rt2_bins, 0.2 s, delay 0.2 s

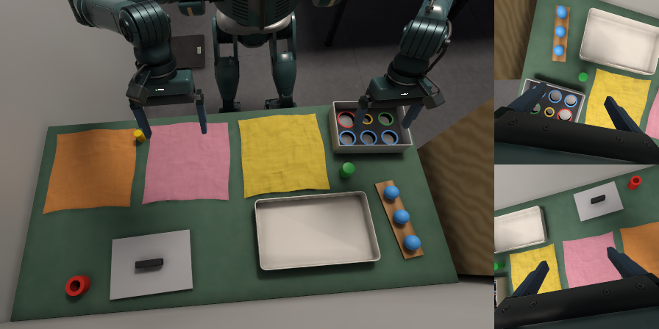R 574 -232 283, 44 0 -90, 0 -100 -1, 110. L 570 246 217, 32 0 -95, 0 -100 0, 110. Base. Camera 857 -93 798, -34 1 -94, 8 100 -1

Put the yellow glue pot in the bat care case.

0 129 126 129 128 128 128 0 130 127 128 128 128 128 0 128 128 128
